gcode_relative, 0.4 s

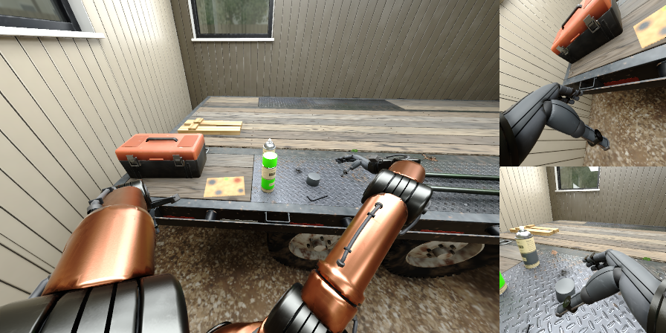R 228 -750 982, 64 42 -64, 63 -77 13, 81, tips 13 -10 103, 18 89 104, 3 90 105, -11 90 102. L 488 -39 977, 0 0 -100, -100 0 0, 81, tips 13 10 103, 18 -89 104, 3 -89 105, -11 -90 102. Camera 46 -58 1419, 61 -53 -59, -66 -75 0

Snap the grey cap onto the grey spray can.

T1 G91 G1 X21.5 Y-23.6 Z-39.4 A9.6 B-5.2 C-10.1 S80.6
